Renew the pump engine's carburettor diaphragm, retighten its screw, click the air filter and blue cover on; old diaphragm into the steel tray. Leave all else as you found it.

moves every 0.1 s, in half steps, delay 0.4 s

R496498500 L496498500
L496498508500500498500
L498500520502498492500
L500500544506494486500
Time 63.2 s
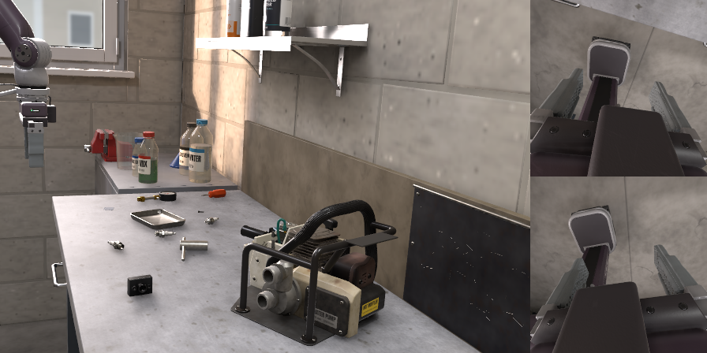C512 R381556499500600500544500410094e338444499 L382568571501600500544500410094e332462577

L501500570510492478500
L503496594516490470500
L503492614520488464500
L499484614522488462500
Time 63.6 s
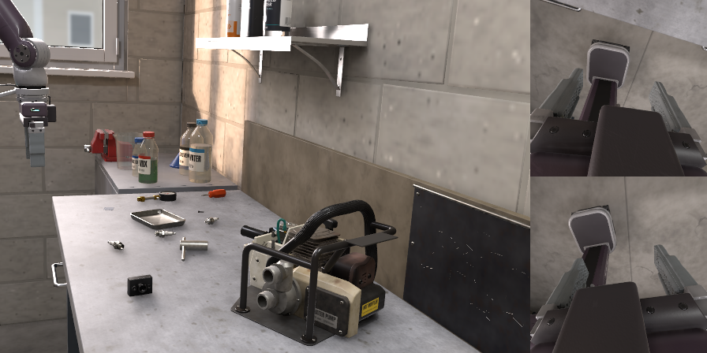C512 R381556499500600500544501410094e338444499 L382569575506600502546499411094e331461579

L493478606522488466500
L487476598522488468500
L483474592524488470500
L479476578522488476500
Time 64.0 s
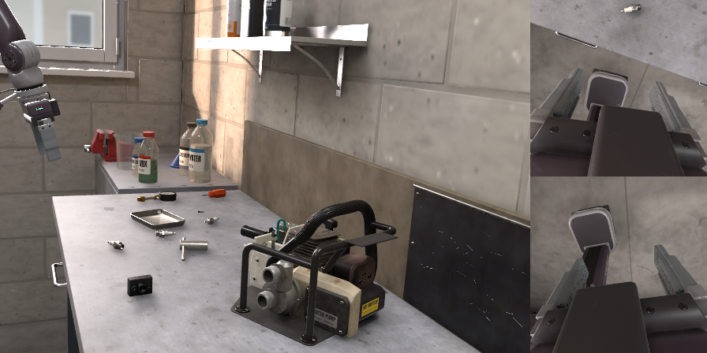C512 R381556499499600500544501410094e338444499 L383568598529594516553498415094e325457586

L484480558516490482500
L490486536510494488500
hold
hold
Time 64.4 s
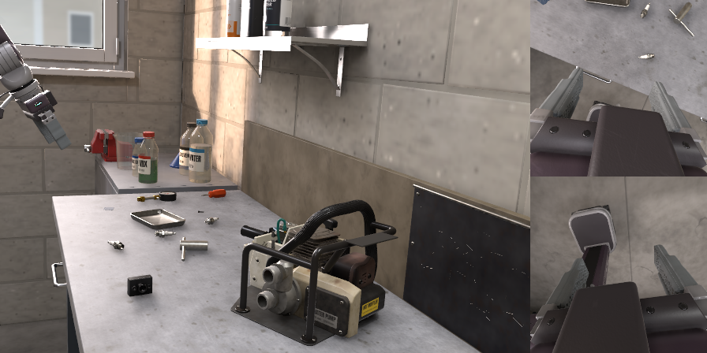C512 R381555499500600500544501410094e338444499 L380563617546583533559499419094e310462590

L500498500502500500500
hold
hold
hold
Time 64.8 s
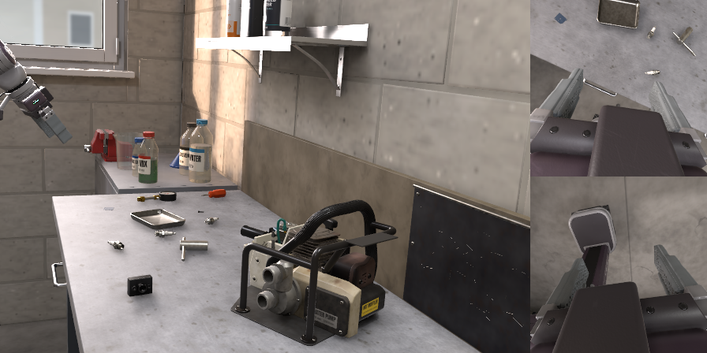C512 R381556499500600500544500410094e338444499 L379562622549579537561499421094e305464590

hold
L496498500
hold
L496498500
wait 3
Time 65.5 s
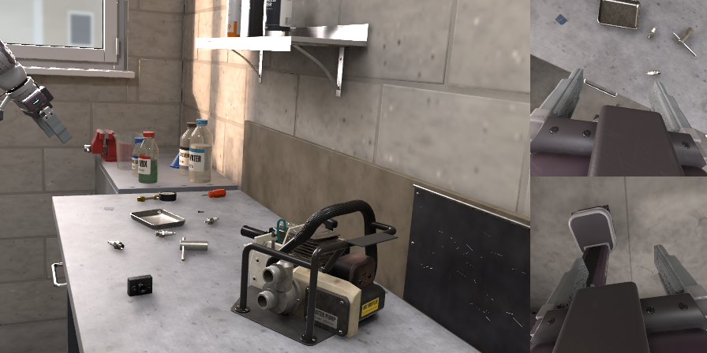C512 R381556499500600500544500410094e338444499 L379561622549579538561500421094e305464590

B502500500
B508501500
B516503500
B524504500
B531504501
B537505501
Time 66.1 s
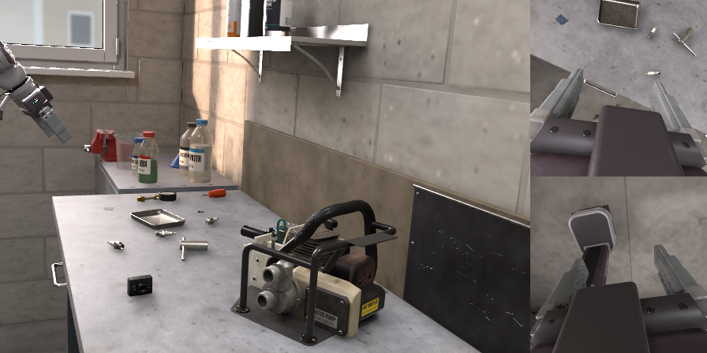C512 R382555499500600500544500410094e340444500 L379561622549578538561500421094e306464591

R504500504 B543507500
L500500502 B549508500
B555508501
B558508501
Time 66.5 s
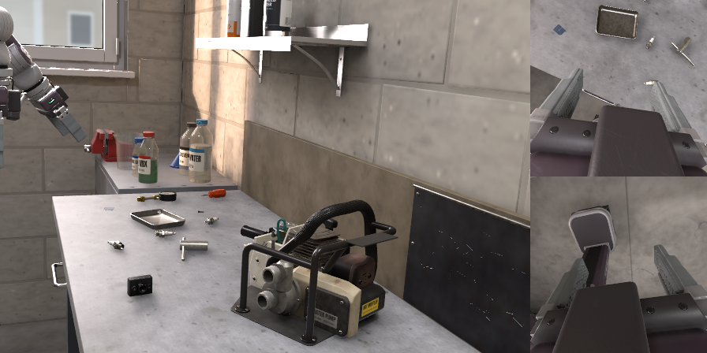C512 R393555507500600500544500410094e350444507 L390561630549579538561500421094e317464598

B561509501
B564510501
B566510500
B567510500
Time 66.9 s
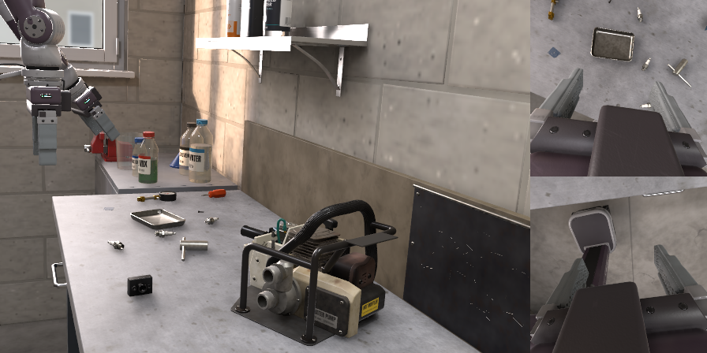C512 R412555521500600500544500410094e370444521 L409561644549579538561500421094e336464611

B567510501
B565510501
B563509501
B561509501
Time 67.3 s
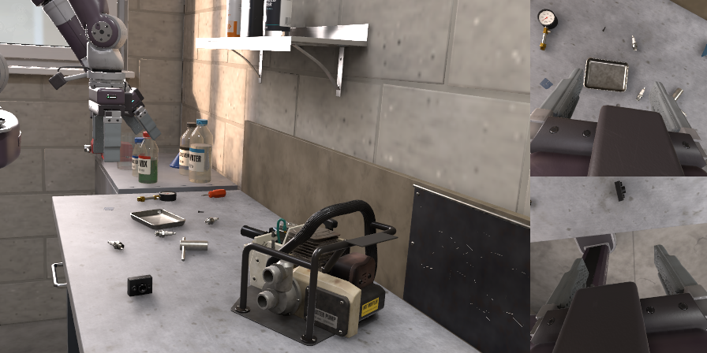C512 R437556537500600500544500410094e394444537 L433561660549579538562500421094e360464628

B557509501
B553508500
B548507500
B543506501
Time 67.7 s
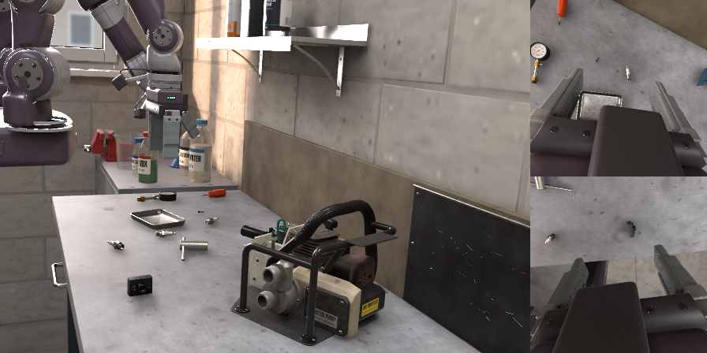C512 R460556554499600500545500411094e417444553 L457561677548579538562500421094e383464644

B536505501
B529505500
B522504500
B515502500
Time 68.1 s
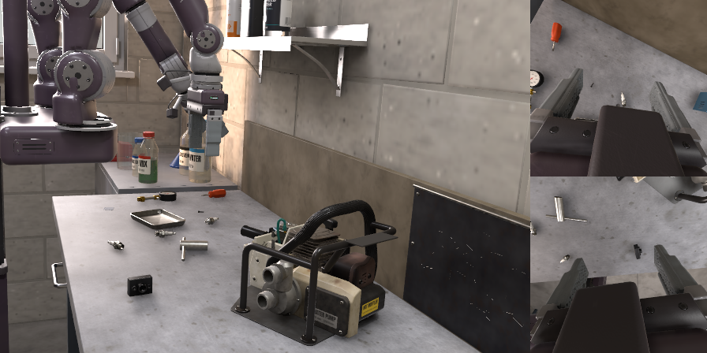C512 R478556567500600500545500411094e435444566 L474561690548579538562500422094e400464656

hold
hold
hold
hold
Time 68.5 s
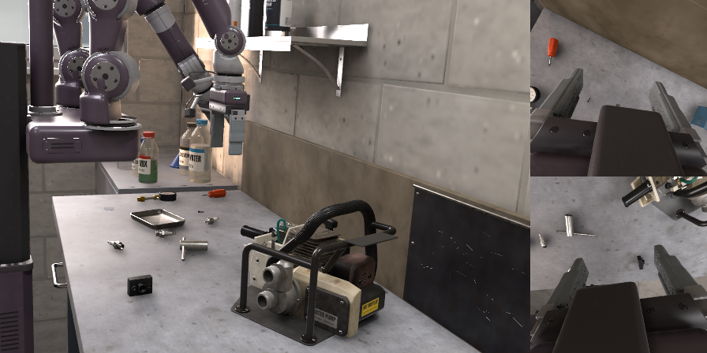C512 R487556573500600500545500411094e443444572 L483561696548579538562500422094e409464662

hold
hold
hold
hold
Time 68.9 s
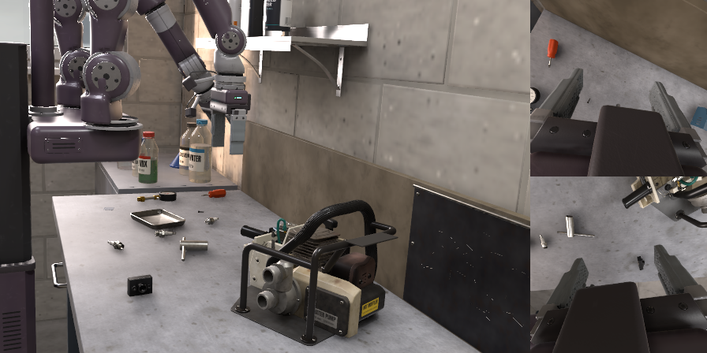C512 R486555572500600500545500411094e444444572 L482561695549579538562500422094e409464663

hold
L488504502498500506460
L478514506496498512460
L466530514492496522473
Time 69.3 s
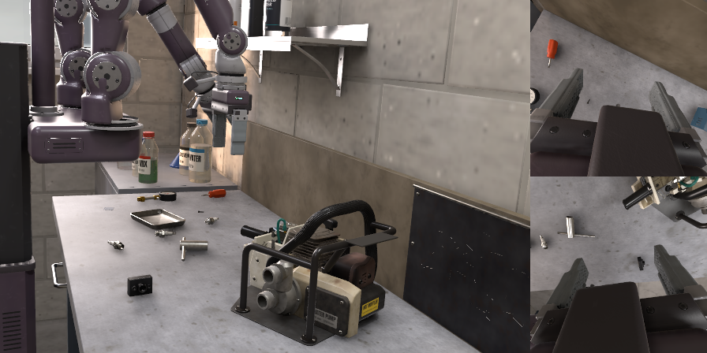C512 R487556573500600500545500411094e444444572 L483561696548579538562500422094e409464663

L452542520488496534500
L438554526484494542500
L430564531482494546500
L434570541482496542500
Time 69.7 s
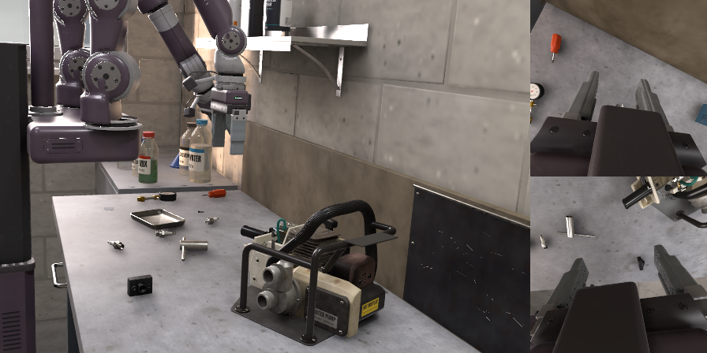C512 R486556572500600500545500411094e444444572 L478565697540584536563503422050e414462665

L444570550480496532500
L456572558480498522500
L469572566482500514500
L479568572484502508500
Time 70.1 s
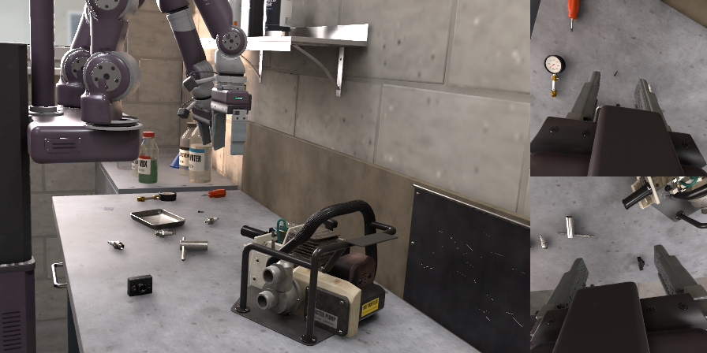C512 R487556572500600500545500411094e444444572 L465578704511596525563513423050e429461677

L487564576486502504500
L499554578488500502500
L507544578492500500500
L513538578496500496500
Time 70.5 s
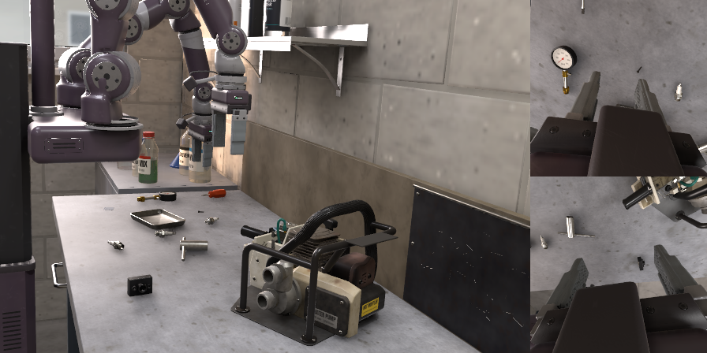C512 R487556573500600500545500411094e443444572 L458595718498599510562510422050e435474695

L517532576496500496500
L517526568498500496500
L514522558500500496500
L510514542500500496500
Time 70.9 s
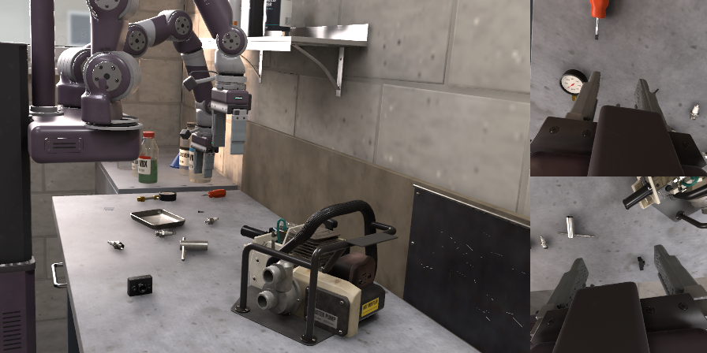C512 R487556573500600500545500411094e443444572 L459606735497600502562503422050e434489708

L506506526
L504500510
hold
hold
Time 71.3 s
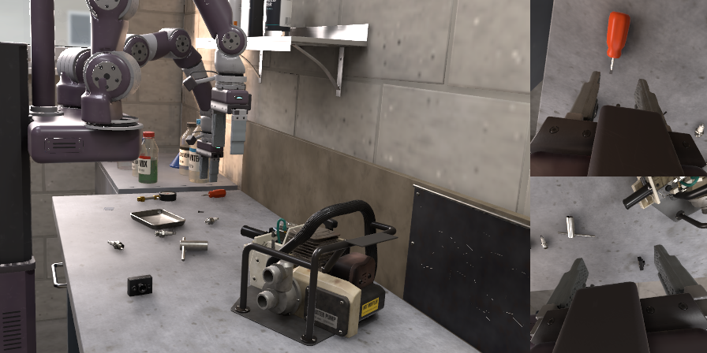C512 R487555573500600500545500411094e443444572 L462611748499600499562500422050e433500715

hold
hold
hold
hold
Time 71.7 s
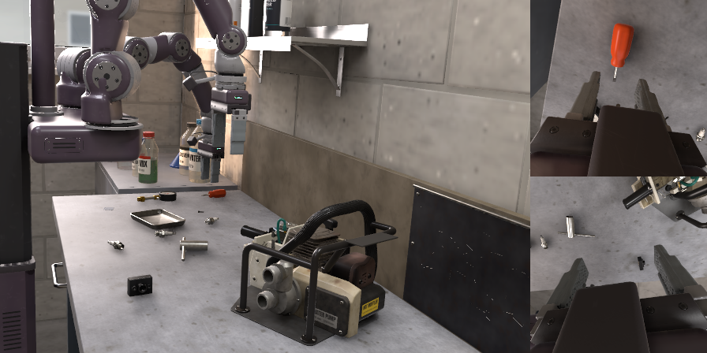C512 R486556573500600500545500411094e443444572 L463612750500600500562500422050e433501715

L500498498
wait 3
L502502502
L504510506
L506522510
L506534512
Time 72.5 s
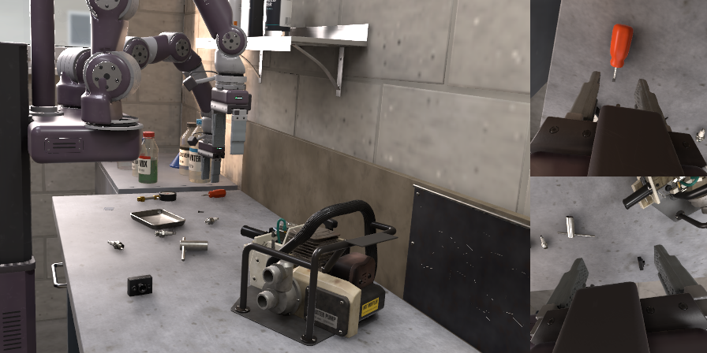C512 R487556573500600500545500411094e443444572 L463612750500600500562500422050e433502715

L504542508
L502544502
L500536498
L498524498
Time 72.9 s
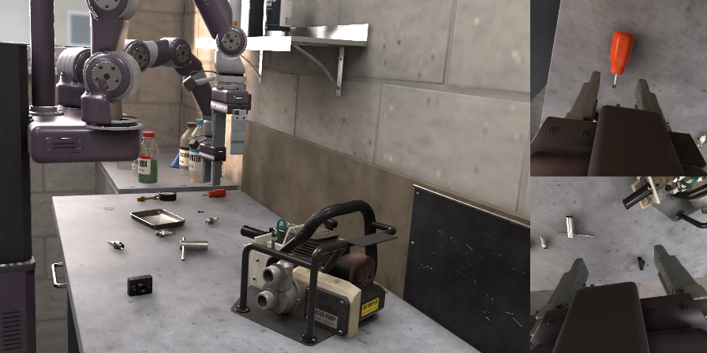C512 R487556573500600500545500411094e443444572 L464617752500600500562500422050e433508716

L498514498
L498508498500500500460
L500502500500500500460
L500498500500500498470
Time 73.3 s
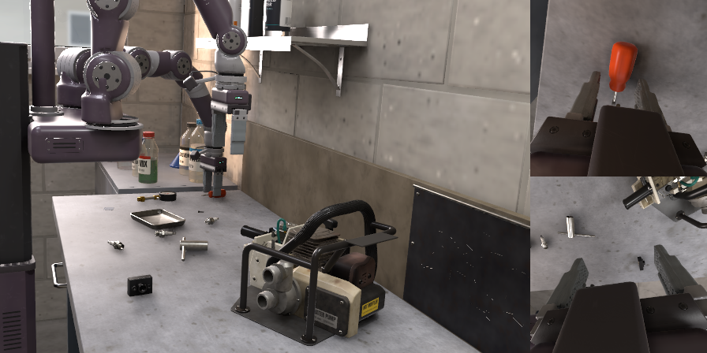C512 R487555573500600500545500411094e443444572 L465625752500600500562500422050e434516717

hold
R498498500500500500460 L498496498
R494498508502500502460 L498488498
R490498518506498502460 L498476498
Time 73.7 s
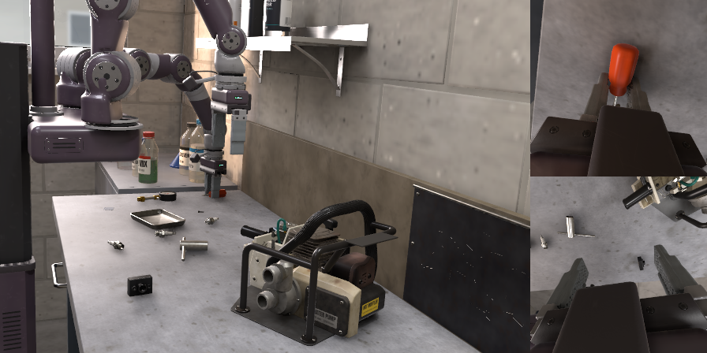C512 R486556573500600500545500411094e443444572 L465626752500600500562500422029e434517717

R484498534510498504487 L498456494500502500500
R478498550512498508500 L498438484498506498500
R471496566516496512500 L496428460494516494500
R467496574520496512500 L494430436490528490500
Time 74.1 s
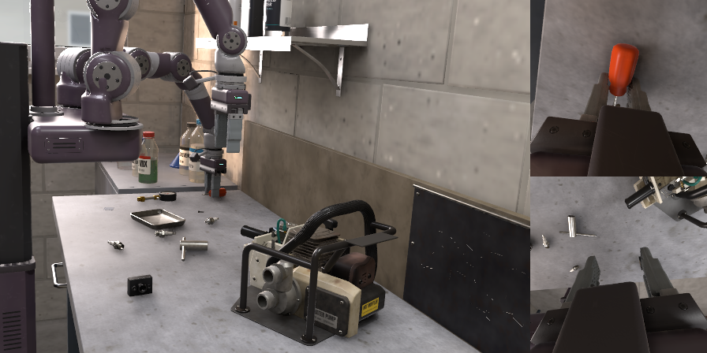C512 R486555575499600502545502411051e443444572 L465624752501600500562500422029e434515717

R465496578522496512500 L495444410486540484500
R465494578522496512500 L493460390484550480500
R467494578522496512500 L491466384484554478500
R467494578522494512500 L489466384484554474500
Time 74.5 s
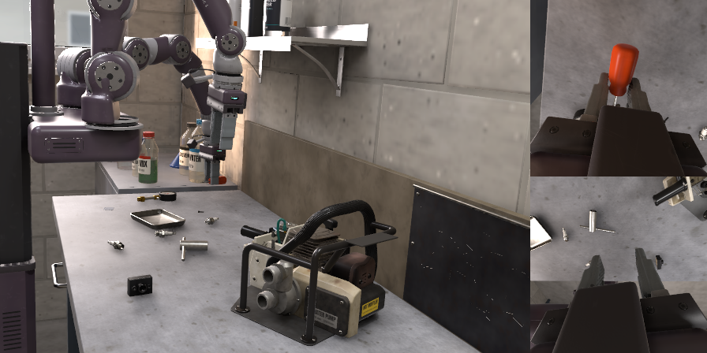C512 R480555589491599512547515413045e443444575 L464610745505600497552495415029e433498714

R467494580522494512500 L489458386486554472500
R465494580522496512500 L489448388488554470500
R465494578522496514500 L487442390488552468500
R467492576522496514500e512510512 L483438392490550468500e482450470
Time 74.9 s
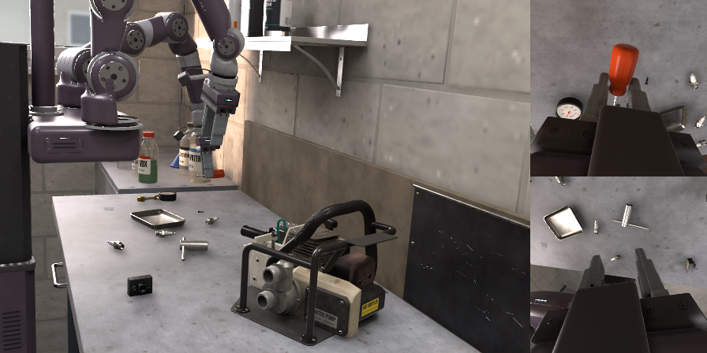C512 R474554607482595526548532418045e444445578 L463602721517597483514480403029e431485708

R467492578522496512500e514514526 L481434394492550466500
R467492578522496512500e518510530 L479434396492548466500
R467492578522496512500 L475434398492546464500
R467492576522496512500 L471432400494544462500
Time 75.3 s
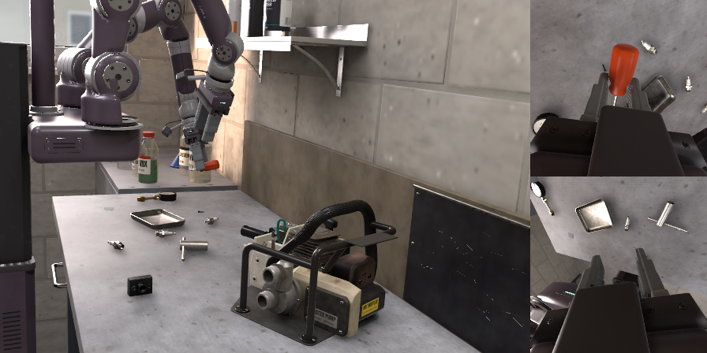C512 R467553624472588539547548426045e446447583 L460591697529590468472476407029e427473700

R469492570520498512500 L471432404496542462500
R474494560518498510500 L471436412496538464500
R482496540514498506500 L477450434496528472500
R490496524510498504500 L484468458498520482500
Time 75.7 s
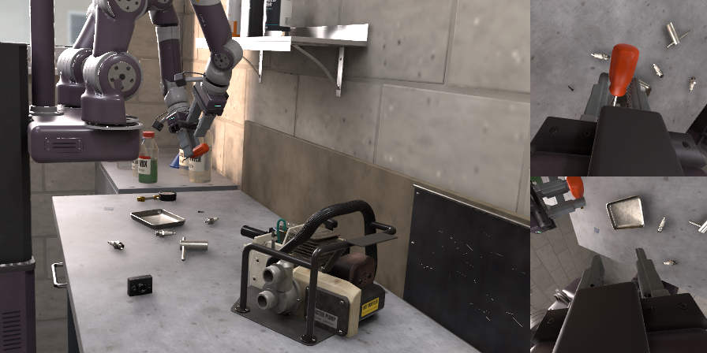C512 R460552642463579550545562435045e449450590 L455576676538580454437486424029e420463692

R494496512 L492484478
L498494492498504498500
hold
L498498498
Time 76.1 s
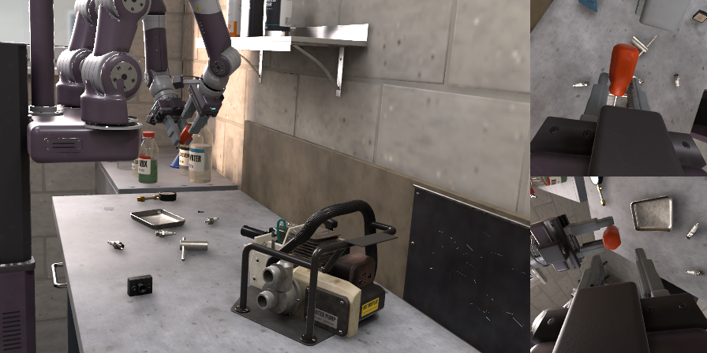C512 R456551652458572556543570443045e451452595 L450566662542572444421500439029e414457685

hold
hold
R498498496
R496498496 L498498496
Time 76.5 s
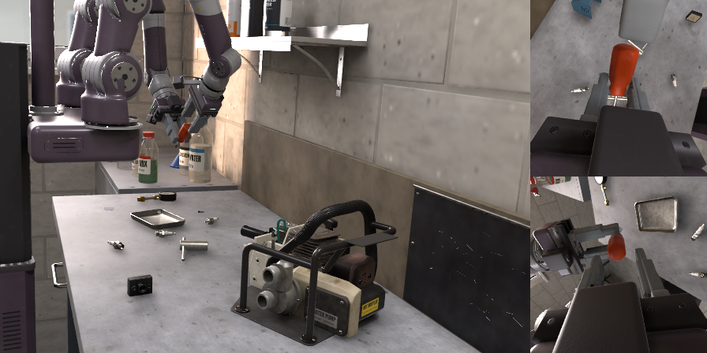C512 R456551652458571557542571443045e451453595 L450565661542571443420500441029e414457685

hold
hold
hold
B500498500
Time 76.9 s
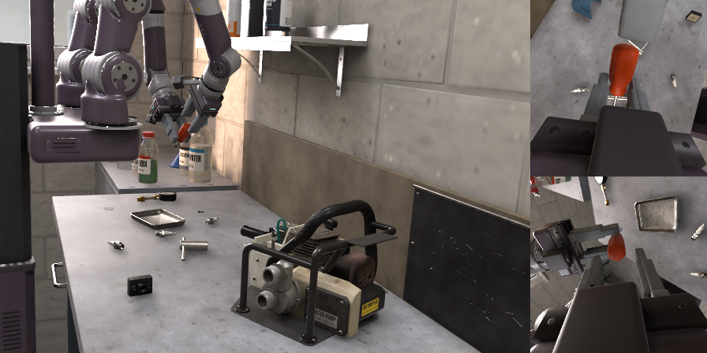C512 R456551652458571557542571443045e451452595 L450565661542571443420500441029e414457684

B499492500
R500498496 L498498498 B498483500
B497473500
B496465500
L502498488 B494457499
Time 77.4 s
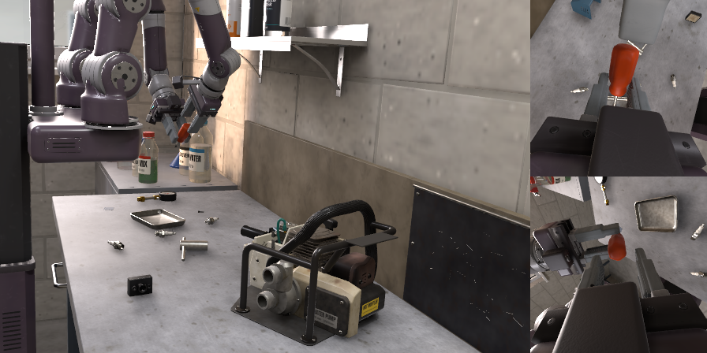C512 R456551652458571556542570443045e452452593 L450565660542570443419500441029e414457683

B493450499
B493445500
B493440500
B493436499
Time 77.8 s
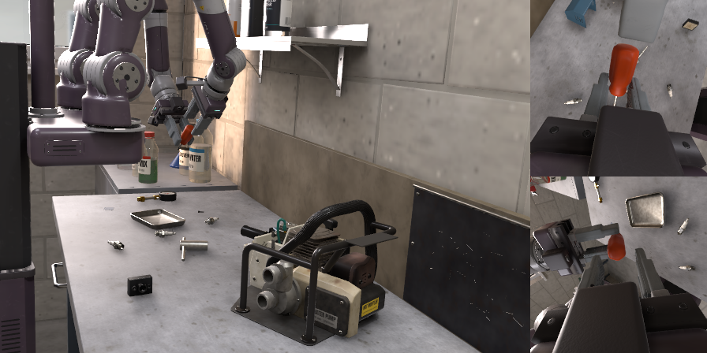C512 R461550637458571557542571443045e457452579 L455565645542571443419500441029e419457669

B492433499
B491432500
B492432500
B492433499
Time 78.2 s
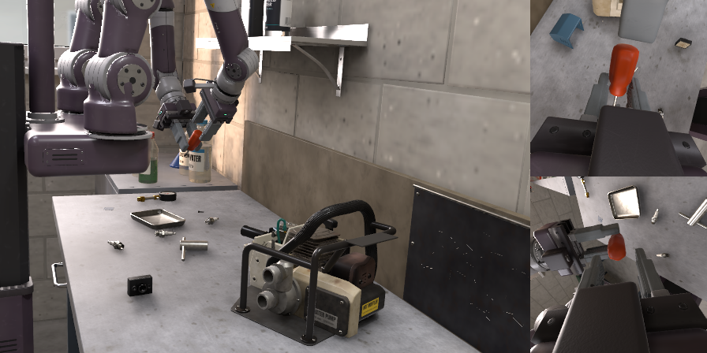C512 R470551612458571557542570443045e465452555 L464565621542571443419500441029e428457644

B492435499
B493439500
B493445500
B494451500
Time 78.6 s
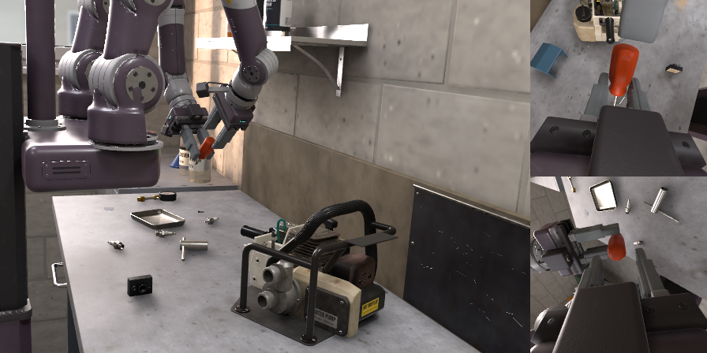C512 R480550583458571557542571443045e475452526 L474565592542571443419500441029e438457616

B495457499
B496465499
B496474500
B498483500
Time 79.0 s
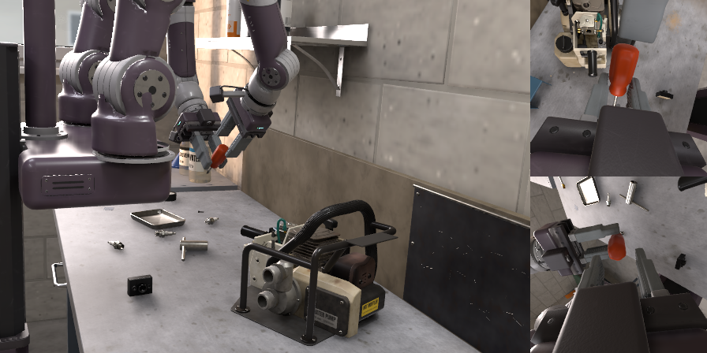C512 R489550559458571557542571443045e483452503 L482565568541571443419500441029e446457592

B499491500
hold
hold
hold
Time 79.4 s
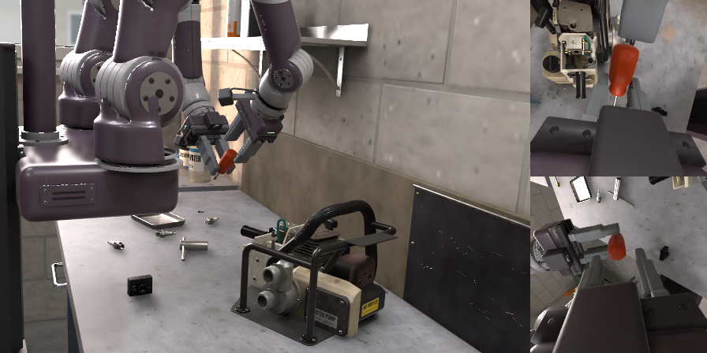C512 R493550547458571557542571443045e487452491 L486565556541571443419500441029e451457581

hold
hold
hold
hold
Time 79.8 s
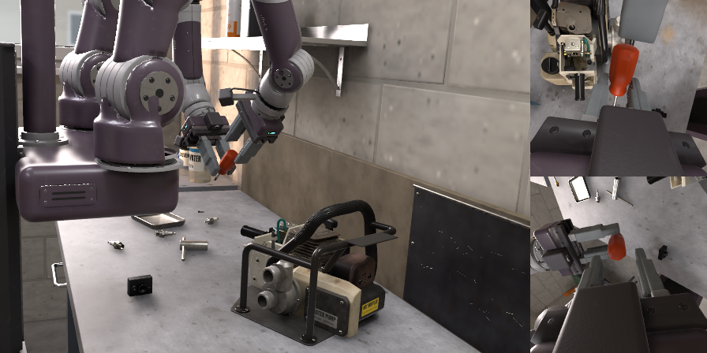C512 R493551548458571557542570443045e488452490 L486565557541571443419500441029e451457580

hold
R496500502
R496502506
R494510510
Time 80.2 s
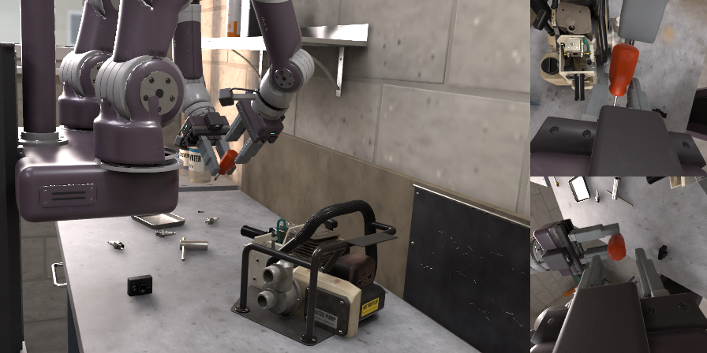C512 R493550547458571557542571443045e487452490 L486565556541571443419500441029e451457580

R488516516
R484520518
R484522518
R486520516
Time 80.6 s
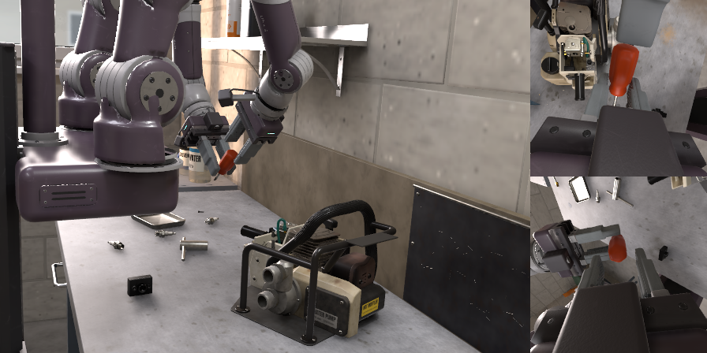C512 R492552549458571557542571443045e488453492 L486565556541571443419500441029e451457580

R488516512500500500500
R492510506
R494504502
hold
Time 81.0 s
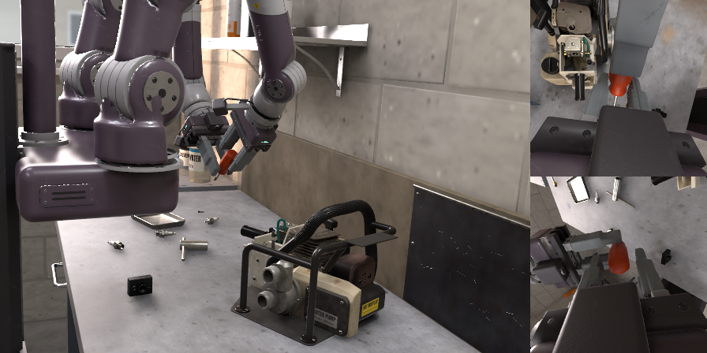C512 R489557554458571557542571443045e489456496 L486565556541571443419500441029e451457580

hold
hold
R498498498500500500460
R498498498500500500460
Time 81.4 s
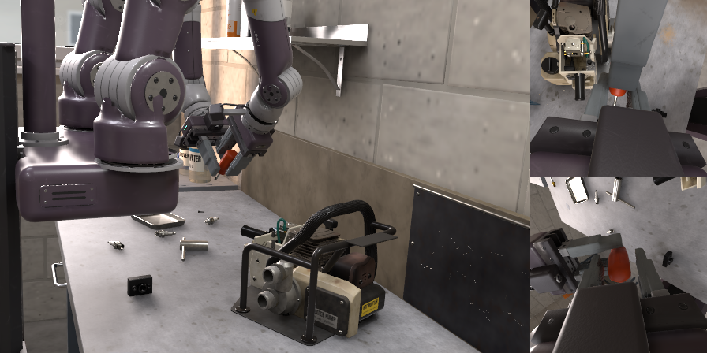C512 R488558555458571557542571443045e489458498 L486565556541571443419500441029e451457580

R498500498500500500468
hold
R498498498
hold
hold
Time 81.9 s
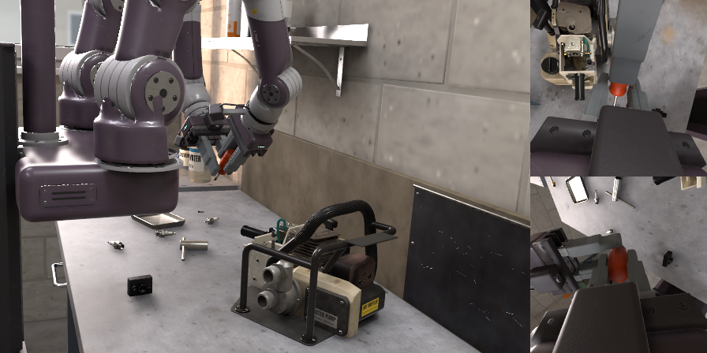C512 R488558555458571557542571443025e489458498 L486565556541571443419500441029e451457580

L498498498500500500521
hold
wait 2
L498498498
L494492502
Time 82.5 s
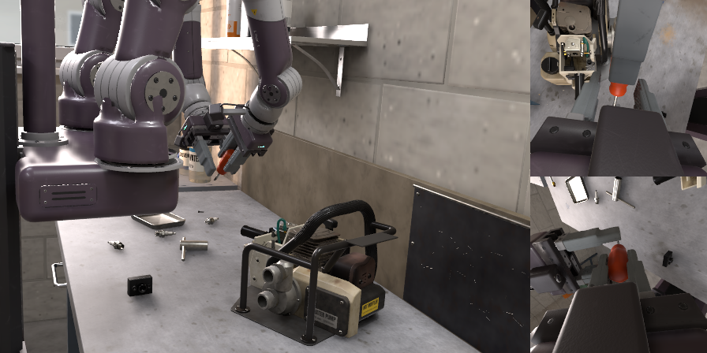C512 R488558555458571557541571443025e489458498 L486565556541571443419499441050e451457580

L490484510
L484474518e468484496
R500498498 L478464526e460478494
R502498498498506500500 L480468528e466480496
R508500498494512500500 L490480528
R518502500486520500500 L506498522
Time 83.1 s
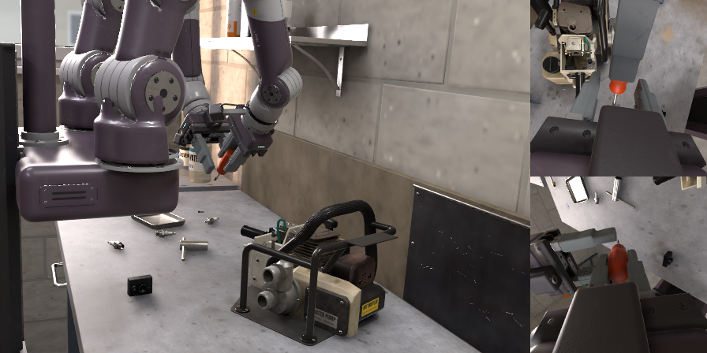C512 R488558555458571557541571443025e489458498 L485563558541571443419499441050e447455580

R530502500480528500500 L520514520
R538502500478536500500 L526526518
R542502500474542500500 L528528516
R542502498472544498500 L526528514
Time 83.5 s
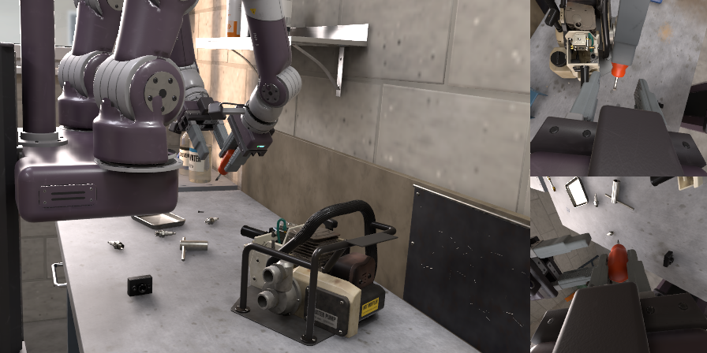C512 R490558555461573557538569438025e488457498 L482558565542571443419500441050e443452580

R540502498472544498500 L526528514
R540500498472544500500 L526526516
R540500498474544500500 L526526516
R540500500474544500500 L526528512502498500500
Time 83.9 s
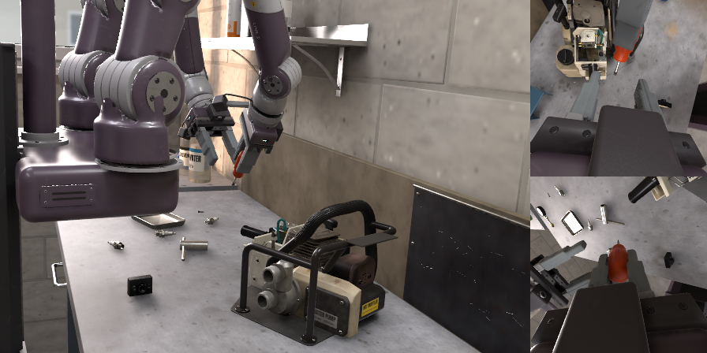C512 R498559556475583551516555418025e487454498 L488563569541571442419499441050e449458586

R538500500474542500500 L524530508504496502500
R538500498472544500500 L522532500506492504500
R538500496472544500500 L520532492508488506500
R536502496472542500500 L520532486510486506500
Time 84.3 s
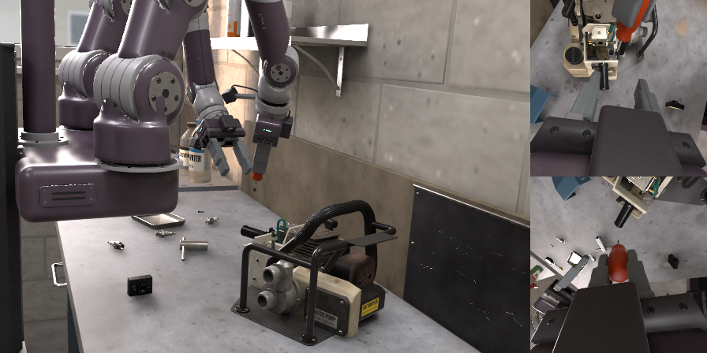C512 R507560555489592537486536408025e487453501 L494570573541571442419499441050e455464590

R536502494474542500500 L520534484512484508500
R532506494476538500500 L518534484512484508500
R524512494480530500500 L516530484512486508500
R516522496486518498500 L510522486508490506500
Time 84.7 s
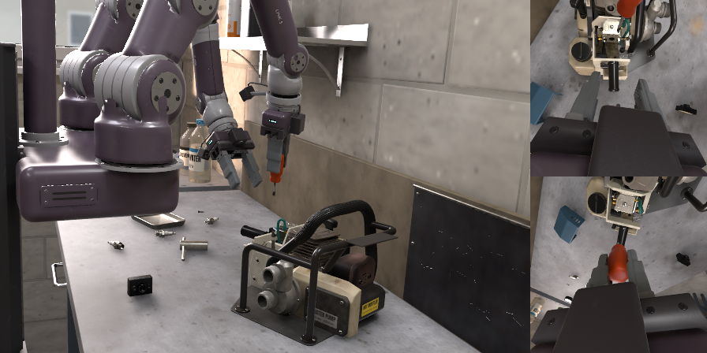C512 R516561555498598519456516412025e488455507 L500577573542574448423499436050e460469589

R508528496492510500500 L506512490506492504500
R500528496498504500500 L502504496
R498524496
R498518496
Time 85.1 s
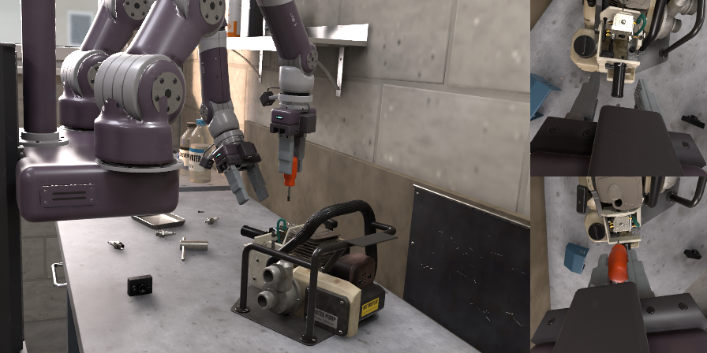C512 R522563554500600502434501425025e492461512 L504585570542581459430499428050e465471584

R498510496
R498504498
hold
hold
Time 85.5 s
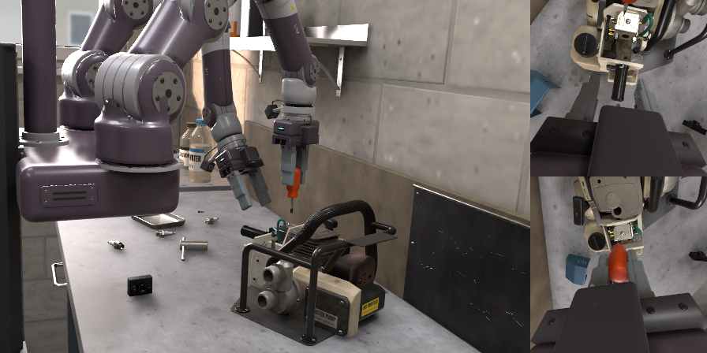C512 R523569554500600500432500426025e494464515 L505586569542582461432500427050e465471583

hold
R498500494500498500500
R498504490500496500500
R498506488500494500500
